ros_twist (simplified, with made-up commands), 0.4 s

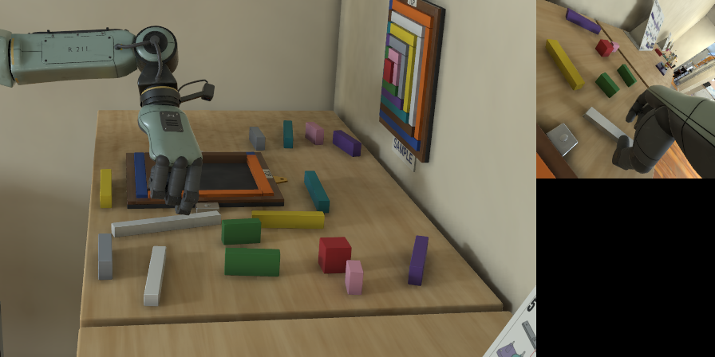R 389 132 26, -7 -11 -99, 88 -47 0, 17, tips 22 31 129, 23 81 131, 8 52 89, -13 48 80. Base. Camera 1295 -821 542, -57 75 -33, 79 61 5

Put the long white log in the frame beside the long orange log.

twist: {linear: {x: -0.002, y: -0.001, z: -0.021}, angular: {x: 0.00, y: -0.01, z: 0.01}}
gripper: {position: 0.010}
thumb: {thumb_x: 0.000, thumb_y: 0.013, thumb_z: 0.000}
index: {index_x: 0.000, index_y: -0.012, index_z: 0.000}
middle: {middle_x: 0.000, middle_y: 0.000, middle_z: 0.000}
ring: {ring_x: 0.000, ring_y: 0.000, ring_z: 0.000}
cmd_vel: {linear: {x: 0.000, y: 0.000}, angular: {z: 0.000}}
